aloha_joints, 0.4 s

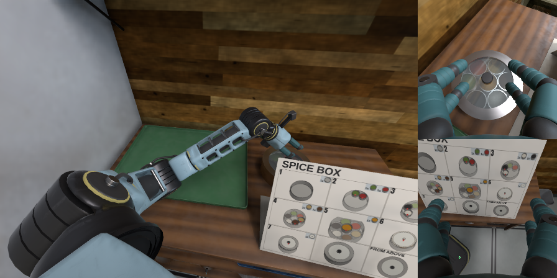R joints 9 55 6 142 -112 80 -82, 442 -200 296, 60 43 -67, 61 -79 4, 112, tips 19 -66 131, 19 66 131, -19 66 131, -19 -66 131. L joints 32 29 -21 96 -141 64 -91, 648 189 185, 70 -32 -64, -42 -91 0, 53, tips 19 35 131, 19 -35 131, -19 -36 131, -19 35 131. Torso joints 729. Base. Head 45 42. Camera 113 58 636, 52 52 -67, 71 -71 0
[0.554, 0.499, -0.374, 1.668, -2.453, 1.116, -1.591, 0.48, 0.019, 0.035, 0.131, 0.019, -0.035, 0.131, -0.019, -0.036, 0.131, -0.019, 0.035, 0.131, 0.158, 0.956, 0.108, 2.474, -1.949, 1.394, -1.432, 1.00, 0.019, -0.066, 0.131, 0.019, 0.066, 0.131, -0.019, 0.066, 0.131, -0.019, -0.066, 0.131, 0.729, 0.000, 0.000, 0.000, 0.785, 0.734]

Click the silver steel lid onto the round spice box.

[0.499, 0.578, -0.308, 1.831, -2.401, 1.207, -1.551, 0.48, 0.019, 0.035, 0.131, 0.019, -0.035, 0.131, -0.019, -0.036, 0.131, -0.019, 0.035, 0.131, 0.160, 0.956, 0.105, 2.472, -1.951, 1.394, -1.432, 1.00, 0.019, -0.066, 0.131, 0.019, 0.066, 0.131, -0.019, 0.066, 0.131, -0.019, -0.066, 0.131, 0.729, 0.000, 0.000, 0.000, 0.784, 0.734]
